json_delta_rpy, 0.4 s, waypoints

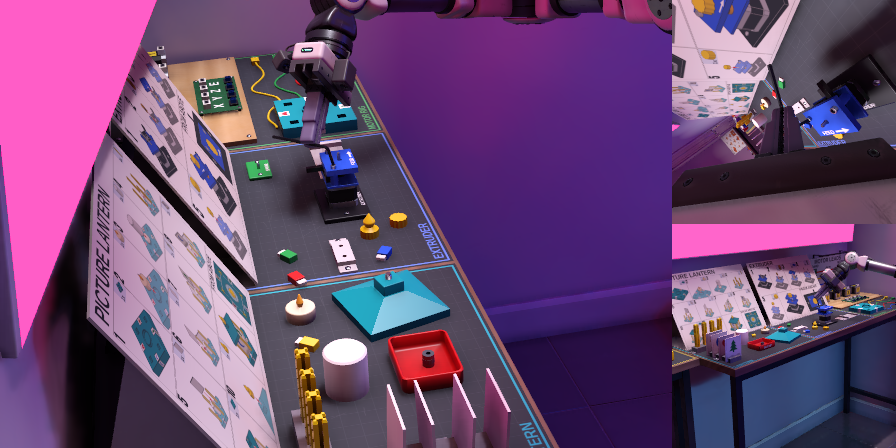R 765 61 118, 18 73 -66, -33 -59 -74, 3. Camera 614 1486 763, 8 -87 -48, -100 -5 -7

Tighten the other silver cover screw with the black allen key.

{"arm": {"position": {"x": -3.4, "y": -5.3, "z": -0.6}, "rotation": {"roll": 9.3, "pitch": -5.6, "yaw": -0.3}, "grip": 0.00}}
